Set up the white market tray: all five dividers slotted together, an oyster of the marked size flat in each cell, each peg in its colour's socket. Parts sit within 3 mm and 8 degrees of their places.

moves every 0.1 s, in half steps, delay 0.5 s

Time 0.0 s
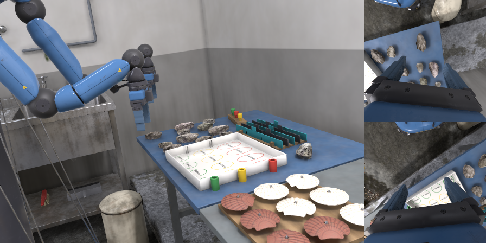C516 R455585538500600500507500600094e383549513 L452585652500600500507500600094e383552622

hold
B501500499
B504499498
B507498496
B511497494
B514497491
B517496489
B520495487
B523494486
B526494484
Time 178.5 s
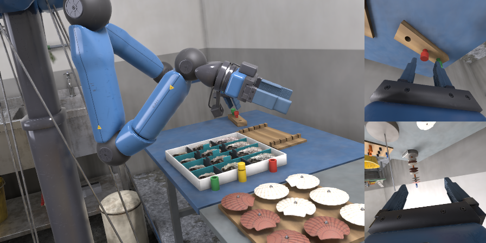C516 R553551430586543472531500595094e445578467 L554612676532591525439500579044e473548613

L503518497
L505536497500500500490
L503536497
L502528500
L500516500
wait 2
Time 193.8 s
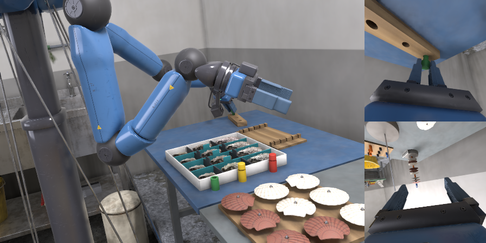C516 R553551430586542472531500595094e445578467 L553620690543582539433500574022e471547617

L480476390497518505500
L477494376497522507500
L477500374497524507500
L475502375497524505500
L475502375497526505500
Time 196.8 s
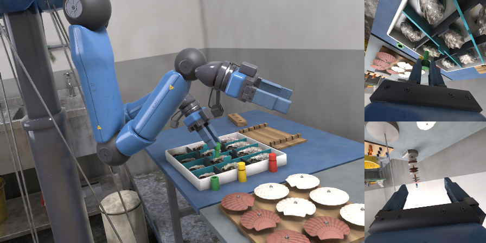C516 R553551430586543472531500595094e445578467 L515604512545584469557500582022e423578569

hold
hold
hold
hold
hold
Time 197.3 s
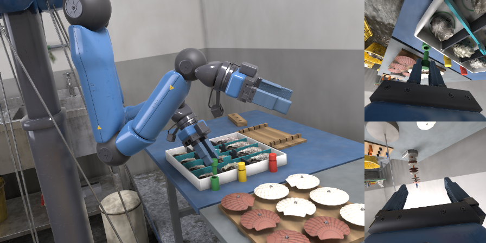C516 R553551430586543472531500595094e445578467 L511610496544582464564500577022e425578567

hold
L498502500
L497504503
L497506503
L498508500
L500510500
L500510500
L500510500
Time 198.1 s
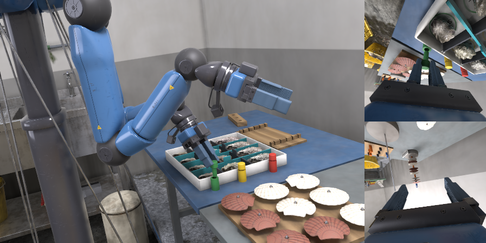C516 R553551430586543472531500595094e445578467 L511611496544582464564500577022e425578567

L500512500
L500512500
L500510500
L500510500
L500510500
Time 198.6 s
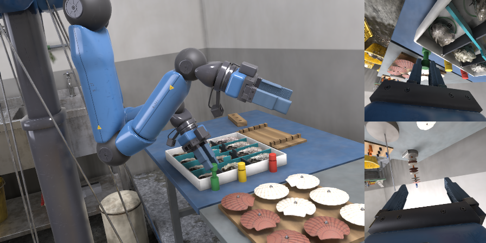C516 R553551430586543472531500595094e445578467 L511614496544582464564500577022e424578568

L500510500
L500510500
L500510500
L500506500
L500502500
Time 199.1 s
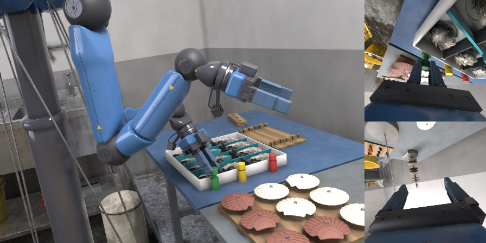C516 R553551430586543472531500595094e445578467 L511617496544582464564500577022e424578568

hold
hold
L500500500500500500513
hold
hold
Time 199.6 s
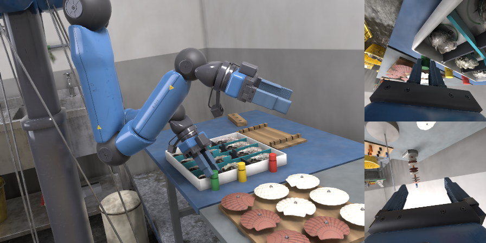C516 R553551430586543472531500595094e445578467 L511619496544582464564500577022e423578568

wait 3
L500492500500500498540
L500472500500500498540
L493450506500500500540
L474434520500500502531
L455428536
L441430548
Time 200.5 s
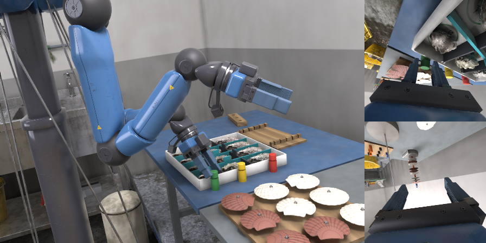C516 R553551430586543472531500595094e445578467 L511618496544582463564500577056e423578568

L437436551
L444446545
L456458534
L472472522
L485484514
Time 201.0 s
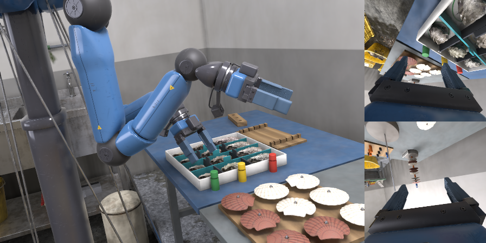C516 R553551430586543472531500595094e445578467 L502601503544582463564500577094e417578573

L493494506
hold
hold
hold
hold
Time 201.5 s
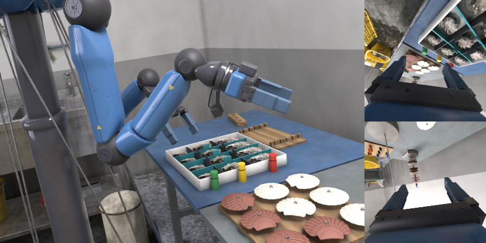C516 R553551430586542472531500595094e445578467 L492591512544582463564500577094e410577579

hold
hold
hold
hold
hold
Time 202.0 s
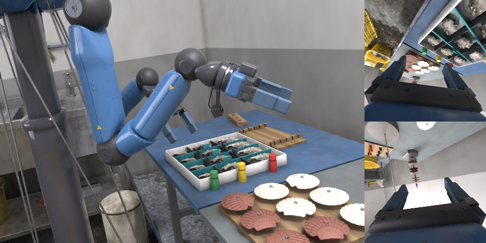C516 R553551430586543472531500595094e445578467 L491591512544582464564500577094e410577579

hold
hold
hold
hold
hold
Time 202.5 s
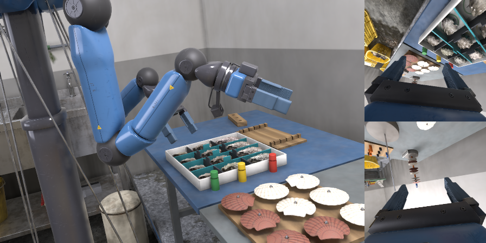C516 R553551430586543472531500595094e445578467 L491591512544582464564500577094e410577579

done
